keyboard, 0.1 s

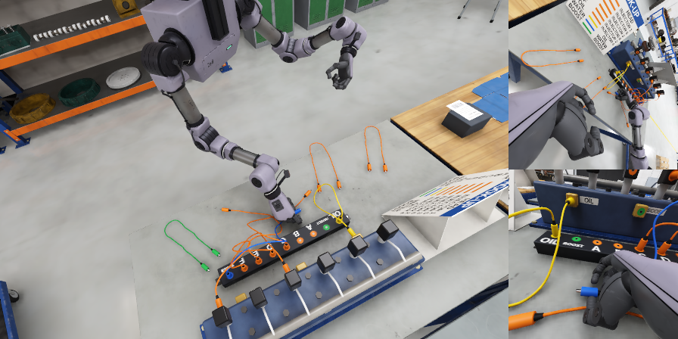R 49 895 446, 42 89 15, 23 6 -97, 12, tips 15 27 108, 23 66 109, 5 43 74, -11 40 66, -27 38 59. L 230 621 892, -87 18 -47, -44 -70 56, 12, tips 15 -28 109, 23 -65 110, 5 -44 74, -11 -40 66, -27 -38 59. Base. Camera 893, -11 79 60, 99 13 0

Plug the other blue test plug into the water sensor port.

R> x4 thumb 1 4 -1 index -1 -4 0
